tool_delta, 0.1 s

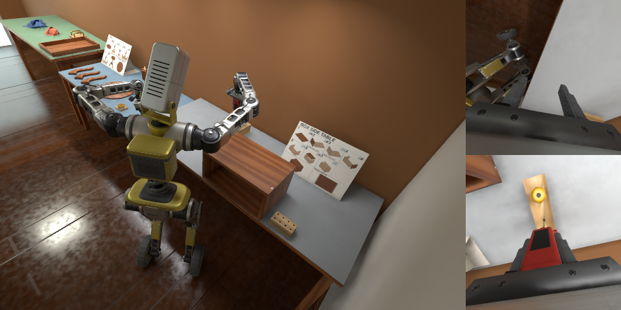R 105 800 1356, 0 100 0, -74 0 68, 42. L -435 873 1274, 29 94 -19, 54 0 84, 60. Base. Camera 1780, 6 66 75, 100 -9 0

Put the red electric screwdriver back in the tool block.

R502502515500500500490 L500500500 B500500500
